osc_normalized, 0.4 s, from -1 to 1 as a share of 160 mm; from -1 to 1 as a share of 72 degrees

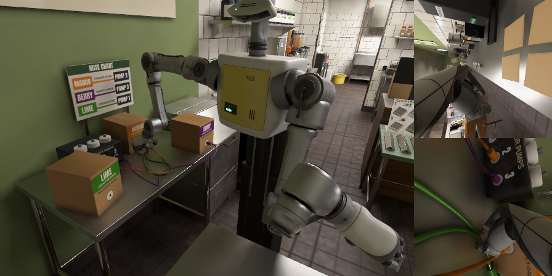R 203 -654 20, -41 -30 -86, 81 -55 -19, 10, tips 15 32 135, 17 69 136, 7 47 80, -11 43 72. L 294 535 276, -69 14 -71, -19 -98 -1, 14, tips 15 -30 134, 17 -72 135, 7 -47 80, -11 -43 71. Base. Camera 826 559 709, -63 -66 -41, -73 68 2

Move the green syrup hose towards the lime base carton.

[0.001, 0.001, -0.005, 0.003, -0.001, 0.000, 0.89, 0.004, 0.026, 0.005, 0.002, -0.025, -0.001, 0.000, 0.000, 0.000, 0.000, 0.000, 0.000, -0.001, 0.002, -0.001, 0.000, 0.000, 0.000, 0.75, 0.000, 0.000, 0.000, 0.000, 0.000, 0.000, 0.000, 0.000, 0.000, 0.000, 0.000, 0.000, 0.000, 0.000, 0.000]
